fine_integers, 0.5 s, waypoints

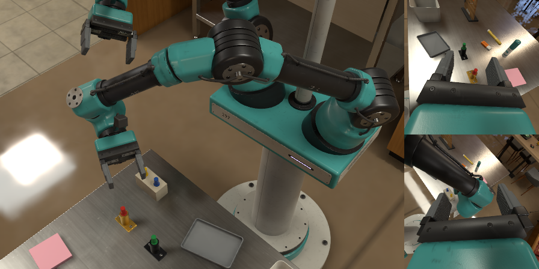R 494 -260 344, 69 61 -39, 73 -55 42, 94. L 624 -94 143, 45 85 -27, 89 -47 1, 66. Camera 1006 461 1043, -50 -43 -75, -65 76 1
49351,-25969,34390,-20705,-14110,-16463,9400,62372,-9377,14274,-17953,-10900,-13716,6630

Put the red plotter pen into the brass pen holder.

49342,-25973,34390,-20713,-14108,-16466,9400,61276,-9694,15309,-17937,-10907,-13704,9380
